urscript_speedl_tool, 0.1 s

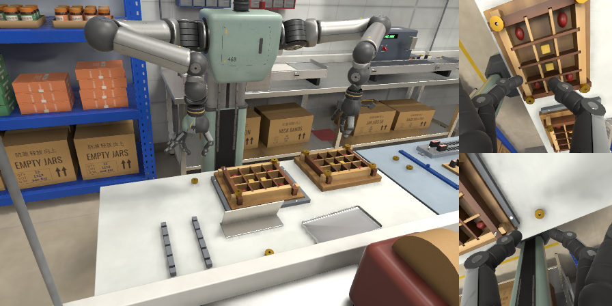R -96 560 963, 0 100 0, -100 0 4, 37, tips 0 -28 145, 23 100 131, 0 27 146, -23 102 129. L 492 540 1136, 0 100 0, -4 0 -100, 34, tips 0 27 145, 23 -103 129, 0 -25 146, -23 -102 129. Base. Camera 713, 2 50 86, 100 -4 0

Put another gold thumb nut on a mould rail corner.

speedl(in_tool([-0.004, 0.001, -0.002, 0.00, 0.00, 0.00]), a=5) # right
rq_move(180) # right
set_thumb([0.000, 0.000, 0.000]) # right
set_index([0.000, 0.000, 0.000]) # right
set_middle([0.000, 0.000, 0.000]) # right
set_ring([0.000, 0.000, 0.000]) # right
speedl(in_tool([-0.001, -0.004, -0.002, 0.00, 0.00, 0.00]), a=5) # left
rq_move(186) # left
set_thumb([0.000, 0.000, 0.000]) # left
set_index([0.000, 0.000, 0.000]) # left
set_middle([0.000, 0.000, 0.000]) # left
set_ring([0.000, 0.000, 0.000]) # left
set_base([-0.097, 0.003, 0.00])
